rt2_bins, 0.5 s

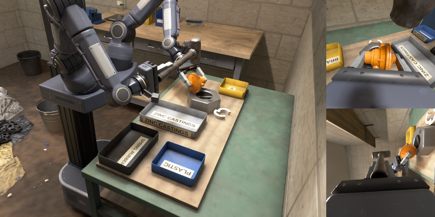R 492 -160 1127, 37 92 13, 3 13 -99, 25. L 544 36 1002, 77 -43 -47, -49 -87 -1, 82. Base. Camera 812 -927 1501, -34 77 -55, 90 43 4

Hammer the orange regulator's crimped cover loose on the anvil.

0 134 121 184 166 116 129 255 128 128 128 128 128 128 66 128 128 128
